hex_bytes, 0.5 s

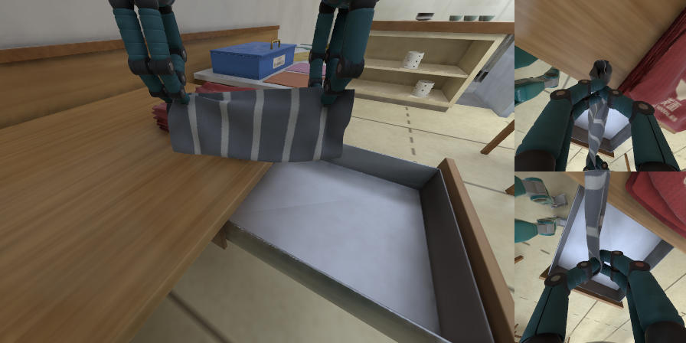R 95 79 248, 1 100 0, -3 0 100, 0, tips 0 -8 144, 12 4 146, -12 4 146. L -113 78 250, 0 100 -1, 1 1 100, 0, tips 0 7 144, 12 -2 144, -12 -5 146. Base. Head 0 42. Camera 1051, 0 67 74, 100 0 0

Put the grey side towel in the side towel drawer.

800800800800800800FFF800800800800800800800800800800800800800800800FFF8008008008008008008008008008557EB490800800
